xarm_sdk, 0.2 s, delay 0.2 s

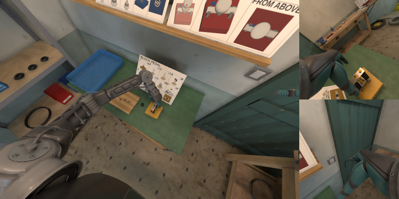R 539 -258 612, 49 29 -82, 50 -87 0, 96, tips 15 -12 123, 21 106 124, 4 106 125, -13 107 122. L 493 154 175, -1 0 -100, 26 96 -1, 60, tips 15 4 124, 15 -99 125, 6 -44 74, -10 -40 66. Base. Head 31 64. Camera 214 31 846, 38 22 -90, 51 -86 0
right.set_servo_cartesian([539.3, -258.2, 612.5, -179.8, -34.8, 29.9])
right.set_gripper_position(850)
right.move_thumb(14.9, -12.0, 123.1)
right.move_index(21.1, 105.7, 124.2)
right.move_middle(3.9, 106.3, 125.3)
right.move_ring(-12.5, 106.7, 121.6)
left.set_servo_cartesian([493.4, 154.0, 175.0, -179.6, -0.7, 164.8])
left.set_gripper_position(532)
left.move_thumb(15.4, 3.8, 124.4)
left.move_index(14.8, -98.9, 125.1)
left.move_middle(6.4, -43.7, 73.7)
left.move_ring(-9.9, -40.1, 66.1)
base.move(0.0, 0.0, 0.0)
head.move(30.5, 63.9)

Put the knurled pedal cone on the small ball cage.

right.set_servo_cartesian([539.1, -258.0, 612.3, -179.8, -34.8, 29.9])
left.set_servo_cartesian([473.3, 247.5, 172.8, -179.7, -0.6, 186.6])
left.set_gripper_position(283)
left.move_thumb(14.6, -15.5, 124.6)
left.move_index(14.8, -76.8, 125.2)
left.move_middle(6.4, -43.7, 73.8)
left.move_ring(-9.9, -40.3, 65.4)
base.move(0.1, 0.1, 0.0)
